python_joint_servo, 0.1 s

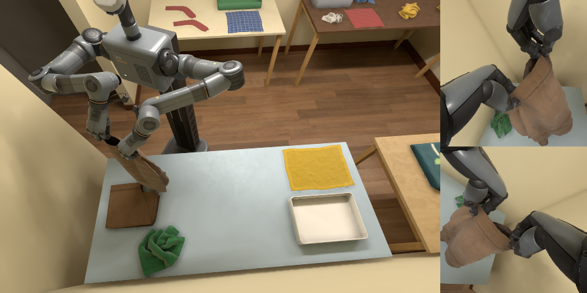R joints 85 28 -60 116 59 -112 79, 473 78 580, -2 -22 -97, 98 18 -6, 0, tips 17 46 120, 24 54 124, 6 53 123, -13 50 121. L joints 54 105 -49 140 90 -40 38, 490 185 529, -2 -22 -97, -91 41 -7, 1, tips 15 -35 124, 24 -51 125, 6 -54 126, -13 -48 121. Torso joints 909. Base. Camera 720 690 1329, -43 -18 -88, -37 93 0
right.servo_j([1.491, 0.496, -1.039, 2.021, 1.034, -1.954, 1.376])
right.gripper.move(0.000)
right.move_thumb(0.017, 0.046, 0.120)
right.move_index(0.024, 0.054, 0.124)
right.move_middle(0.006, 0.053, 0.123)
right.move_ring(-0.013, 0.050, 0.121)
left.servo_j([0.936, 1.828, -0.847, 2.447, 1.570, -0.690, 0.665])
left.gripper.move(0.001)
left.move_thumb(0.015, -0.035, 0.124)
left.move_index(0.024, -0.051, 0.125)
left.move_middle(0.006, -0.054, 0.126)
left.move_ring(-0.013, -0.048, 0.121)
torso.move(0.909)
base.move(0.000, 0.000, 0.000)

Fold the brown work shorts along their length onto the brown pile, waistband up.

right.servo_j([1.495, 0.575, -1.055, 2.069, 1.065, -1.874, 1.329])
right.move_thumb(0.021, 0.068, 0.109)
right.move_index(0.022, 0.037, 0.116)
right.move_middle(0.006, 0.047, 0.120)
right.move_ring(-0.013, 0.051, 0.121)
left.servo_j([0.932, 1.794, -0.851, 2.483, 1.432, -0.730, 0.831])
left.gripper.move(0.000)
left.move_thumb(0.021, -0.071, 0.107)
left.move_index(0.022, -0.029, 0.114)
left.move_middle(0.006, -0.040, 0.119)
torso.move(0.910)
